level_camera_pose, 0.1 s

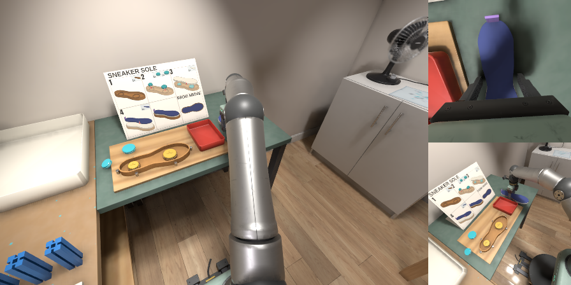R 85 555 750, 0 100 0, 90 0 44, 76. Camera 572, 0 66 75, 100 0 0
R521639438500600500590500544076

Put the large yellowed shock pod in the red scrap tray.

R521636438
